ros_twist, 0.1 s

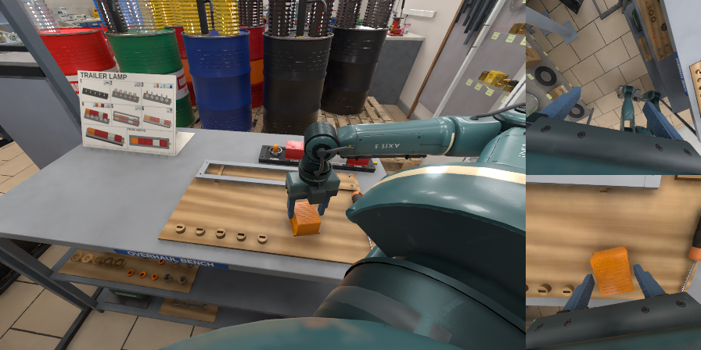R 287 -362 62, 0 -1 -100, -54 -84 0, 70. L 401 361 356, 0 -1 -100, 0 -100 1, 110. Base. Head -40 40. Camera 94 -55 477, 58 -49 -65, -64 -77 0

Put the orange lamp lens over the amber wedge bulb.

right_twist: {linear: {x: 0.005, y: 0.004, z: -0.021}, angular: {x: 0.00, y: 0.00, z: 0.00}}
right_gripper: {position: 0.070}
left_twist: {linear: {x: 0.000, y: 0.000, z: 0.000}, angular: {x: 0.00, y: 0.00, z: 0.00}}
left_gripper: {position: 0.110}
cmd_vel: {linear: {x: 0.000, y: 0.000}, angular: {z: 0.00}}
head: {pan: 0.00, tilt: 0.00}
